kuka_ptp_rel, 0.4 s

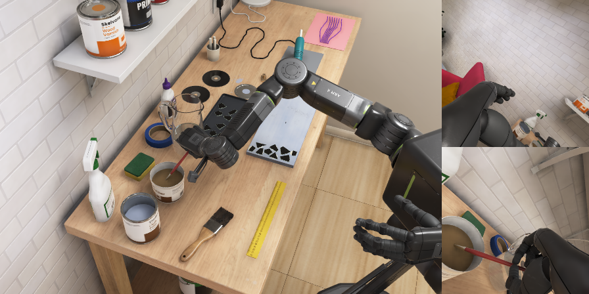R joints 114 55 -128 90 -135 94 -88, 513 -531 1030, -12 -48 -87, 49 -79 37, 0, tips 19 36 106, 20 52 108, 6 44 66, -10 42 58, -21 41 53. L joints 84 45 -23 141 67 -82 126, 335 73 1369, 26 -94 -21, -96 -24 -11, 96, tips 15 12 123, 21 -106 124, 4 -106 125, -13 -107 122, -28 -104 102. Torso joints 315. Camera 815 420 2055, -28 -64 -71, -92 39 1

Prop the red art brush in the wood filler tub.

R: PTP_REL {A1 -3.54, A2 -0.46, A3 0.48, A4 -0.97, A5 -1.65, A6 -2.02, A7 4.21}
R: SET_thumb({thumb_x -0.7, thumb_y -1.9, thumb_z 1.1})
R: SET_index({index_x -0.6, index_y 1.4, index_z 0.8})
L: PTP_REL {A1 -0.10, A2 0.03, A3 0.01, A4 0.02, A5 -0.04, A6 0.05, A7 -0.03}
